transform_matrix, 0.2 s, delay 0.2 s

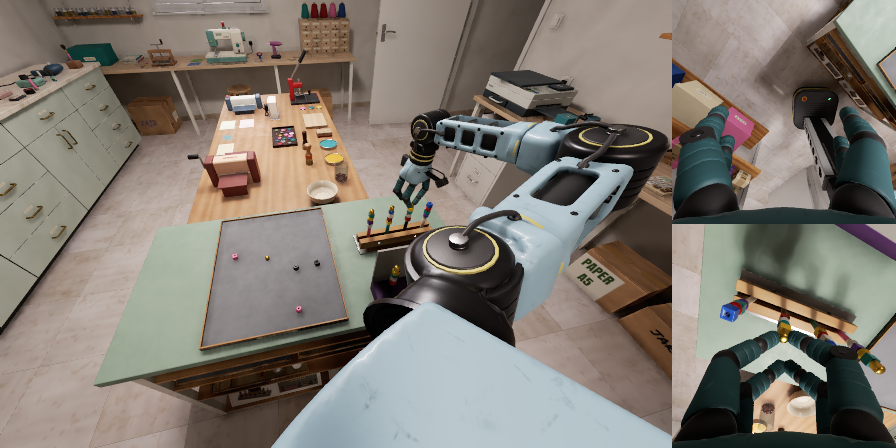R 244 -637 157, 3 -1 -100, 34 94 0, 6, tips 19 -11 130, 19 11 130, -19 6 130, -19 -5 130. L 402 318 359, 0 0 -100, 0 -100 0, 112, tips 19 66 131, 19 -66 131, -19 -66 131, -19 66 131. Base. Head -54 46. Camera 98 -67 618, 40 -57 -72, -81 -58 0
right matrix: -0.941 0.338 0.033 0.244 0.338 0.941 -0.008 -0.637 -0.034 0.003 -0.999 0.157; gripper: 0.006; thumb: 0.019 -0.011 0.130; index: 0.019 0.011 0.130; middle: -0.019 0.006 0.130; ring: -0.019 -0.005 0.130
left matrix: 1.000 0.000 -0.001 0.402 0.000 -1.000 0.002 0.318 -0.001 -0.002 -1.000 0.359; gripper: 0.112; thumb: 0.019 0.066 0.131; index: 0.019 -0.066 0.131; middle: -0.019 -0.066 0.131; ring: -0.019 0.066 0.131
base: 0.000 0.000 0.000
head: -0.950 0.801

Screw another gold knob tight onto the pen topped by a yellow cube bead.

right matrix: -0.326 0.945 0.011 0.233 0.945 0.326 -0.027 -0.649 -0.029 0.001 -1.000 0.157; gripper: 0.000; thumb: 0.019 0.001 0.125; index: 0.019 -0.009 0.120; middle: -0.019 -0.012 0.120; ring: -0.019 0.013 0.120
left matrix: 1.000 0.000 -0.002 0.402 0.000 -1.000 0.000 0.318 -0.002 0.000 -1.000 0.359
